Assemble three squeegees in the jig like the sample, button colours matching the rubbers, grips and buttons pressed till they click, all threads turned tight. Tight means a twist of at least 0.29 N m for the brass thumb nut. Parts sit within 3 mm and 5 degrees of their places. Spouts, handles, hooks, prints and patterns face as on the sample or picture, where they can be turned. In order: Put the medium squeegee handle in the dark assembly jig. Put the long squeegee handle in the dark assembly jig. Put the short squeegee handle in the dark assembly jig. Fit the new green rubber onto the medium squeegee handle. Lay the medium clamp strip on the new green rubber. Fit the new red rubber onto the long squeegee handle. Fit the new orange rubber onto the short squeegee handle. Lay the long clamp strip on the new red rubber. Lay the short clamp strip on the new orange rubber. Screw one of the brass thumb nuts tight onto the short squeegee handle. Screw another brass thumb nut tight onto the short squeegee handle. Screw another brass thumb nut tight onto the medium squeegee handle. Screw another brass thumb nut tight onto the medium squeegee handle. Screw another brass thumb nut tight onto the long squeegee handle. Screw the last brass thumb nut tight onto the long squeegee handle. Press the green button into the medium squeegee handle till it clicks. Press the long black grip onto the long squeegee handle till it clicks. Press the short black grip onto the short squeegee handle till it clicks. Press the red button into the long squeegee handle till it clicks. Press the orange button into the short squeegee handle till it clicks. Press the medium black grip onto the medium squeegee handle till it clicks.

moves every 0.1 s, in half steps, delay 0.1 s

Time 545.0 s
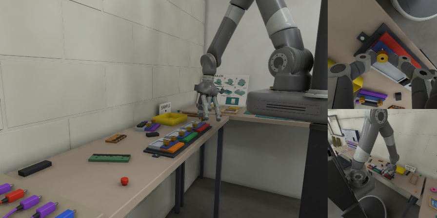C509 R553553530488599491525494403020t500477676i530611667m500520678r470610668e603401504

R500510500e503506512
R500508500e502504511
Re501502506
R500500500
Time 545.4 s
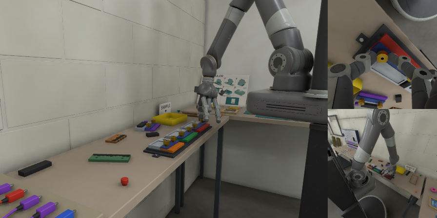C509 R553555530488599491525494403020t500477676i530611667m500520678r470610668e603402507

hold
hold
R500500500500524496500
R499500498498550492500
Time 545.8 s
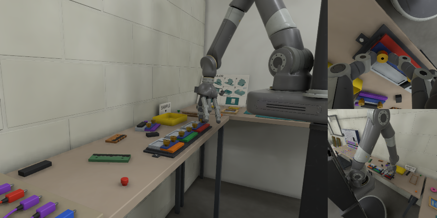C509 R553555530488599491525494403020t500478676i530611667m500520678r470610668e603402507

R499500498494576490500
R500500500494598490500
R498500501496604489500
R499500498497602490500
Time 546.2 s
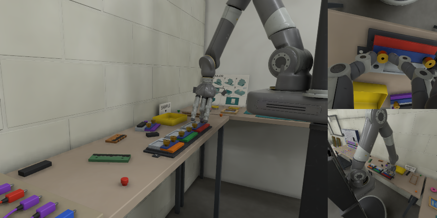C509 R553555530492599494460491409020t500478676i530611667m500521678r470610668e598401503

R499500498499600491500
R499500498499596491500
R499500498500598493500
R500500500501604497500
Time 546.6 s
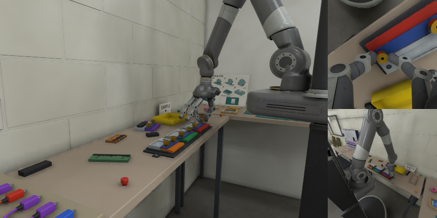C509 R552555529495600498408495462020t500478676i530611667m500521678r470610668e591401496

R500500500500608500500
R500500500500608500500e473502465
R500500500502608499500
R500500500502608499500
